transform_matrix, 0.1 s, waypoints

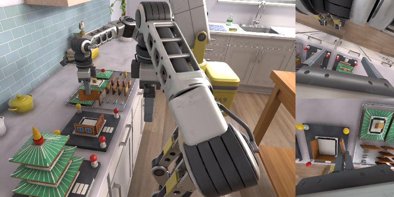R 471 -58 1064, 0 0 -100, 18 -98 0, 6. L 200 259 1233, 0 0 -100, 0 100 0, 110. Base. Camera 206 669 1516, -1 -84 -55, -100 -2 4
right matrix: 0.983 0.184 0.004 0.471 0.184 -0.983 -0.004 -0.058 0.003 0.004 -1.000 1.064; gripper: 0.006
left matrix: -1.000 -0.002 0.003 0.200 -0.002 1.000 -0.001 0.259 -0.003 -0.001 -1.000 1.233; gripper: 0.110
base: 0.000 0.000 0.000

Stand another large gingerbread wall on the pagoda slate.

right matrix: 0.688 0.726 0.003 0.490 0.726 -0.688 -0.003 -0.019 0.000 0.004 -1.000 1.068; gripper: 0.007
left matrix: -1.000 -0.002 0.003 0.200 -0.002 1.000 -0.002 0.259 -0.003 -0.002 -1.000 1.233
